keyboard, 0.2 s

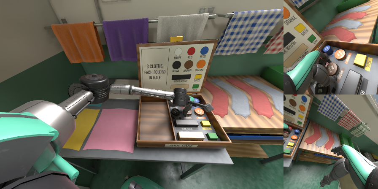R 490 153 60, 0 100 0, 43 0 90, 96, tips 15 -12 123, 21 106 124, 4 106 125, -13 107 122, -28 104 102. L 239 457 339, 14 99 -3, -62 6 -78, 29, tips 14 -17 124, 14 -77 126, 6 -45 63, -10 -43 56, -22 -42 51. Base. Head 26 35. Camera 492, -4 67 74, 100 6 0

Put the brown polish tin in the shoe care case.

L> z5 thumb 0 4 0 index 0 -4 0 middle 0 -1 1
